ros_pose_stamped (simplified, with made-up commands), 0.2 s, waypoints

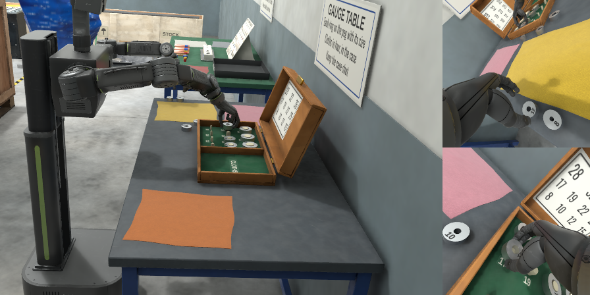R 634 45 36, -1 1 -100, 100 0 -1, 33, tips 12 16 104, 20 62 105, 5 62 105, -9 36 47, -18 35 43. L 417 464 66, 0 0 -100, -82 57 0, 50, tips 13 -8 105, 20 -71 105, 5 -70 105, -8 -34 56, -18 -33 50. Base. Camera 471 -1783 703, 7 92 -39, 100 -5 7
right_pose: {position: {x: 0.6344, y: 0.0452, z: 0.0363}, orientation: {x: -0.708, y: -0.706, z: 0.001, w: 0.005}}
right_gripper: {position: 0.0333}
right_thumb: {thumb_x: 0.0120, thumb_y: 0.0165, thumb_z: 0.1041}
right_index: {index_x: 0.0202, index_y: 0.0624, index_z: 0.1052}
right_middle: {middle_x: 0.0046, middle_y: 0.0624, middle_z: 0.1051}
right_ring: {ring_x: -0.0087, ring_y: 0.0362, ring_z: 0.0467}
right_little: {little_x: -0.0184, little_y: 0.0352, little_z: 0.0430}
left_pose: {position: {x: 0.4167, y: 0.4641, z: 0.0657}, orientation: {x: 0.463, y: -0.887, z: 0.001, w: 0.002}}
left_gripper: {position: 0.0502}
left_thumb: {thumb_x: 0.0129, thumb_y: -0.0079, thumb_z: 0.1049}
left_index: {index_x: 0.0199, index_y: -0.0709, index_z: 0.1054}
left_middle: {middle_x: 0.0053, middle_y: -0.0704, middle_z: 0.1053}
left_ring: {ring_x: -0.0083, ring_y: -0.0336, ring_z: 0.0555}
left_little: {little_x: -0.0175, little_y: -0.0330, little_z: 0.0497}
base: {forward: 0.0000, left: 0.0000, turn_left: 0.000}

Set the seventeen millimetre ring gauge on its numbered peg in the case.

right_pose: {position: {x: 0.6348, y: 0.0455, z: 0.0305}, orientation: {x: -0.708, y: -0.706, z: 0.001, w: 0.005}}
right_gripper: {position: 0.0188}
right_thumb: {thumb_x: 0.0147, thumb_y: 0.0401, thumb_z: 0.0973}
right_index: {index_x: 0.0190, index_y: 0.0499, index_z: 0.1024}
right_middle: {middle_x: 0.0043, middle_y: 0.0499, middle_z: 0.1012}
right_ring: {ring_x: -0.0089, ring_y: 0.0355, ring_z: 0.0470}
right_little: {little_x: -0.0181, little_y: 0.0352, little_z: 0.0432}
left_pose: {position: {x: 0.4168, y: 0.4643, z: 0.0656}, orientation: {x: 0.463, y: -0.887, z: 0.001, w: 0.002}}
left_gripper: {position: 0.0504}
left_thumb: {thumb_x: 0.0130, thumb_y: -0.0076, thumb_z: 0.1049}
left_index: {index_x: 0.0199, index_y: -0.0712, index_z: 0.1054}
left_middle: {middle_x: 0.0053, middle_y: -0.0706, middle_z: 0.1053}
left_ring: {ring_x: -0.0083, ring_y: -0.0336, ring_z: 0.0556}
left_little: {little_x: -0.0180, little_y: -0.0331, little_z: 0.0491}
base: {forward: -0.0001, left: 0.0000, turn_left: 0.000}
